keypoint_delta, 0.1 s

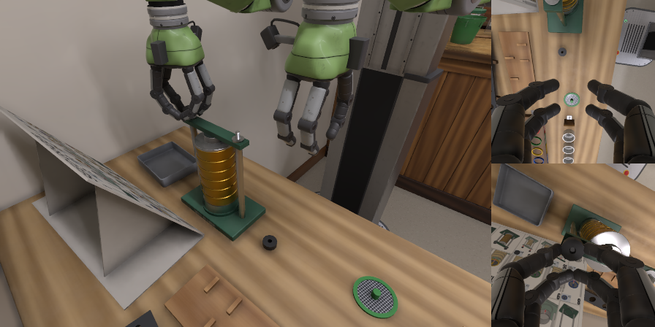R -123 223 466, -1 100 0, 95 1 -30, 23, tips 18 -20 146, 18 20 147, -18 6 142, -18 -6 142. L 91 201 332, 0 100 0, 67 0 74, 35, tips 19 25 147, 18 -26 147, -18 -25 146, -18 26 146. Camera 464, -2 60 80, 100 3 0

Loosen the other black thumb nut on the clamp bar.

R509499500513500480487500519t500514495i500480492m500495498r500505497 L500500500503500504497500497t500500500i500500500m500500500r500500500
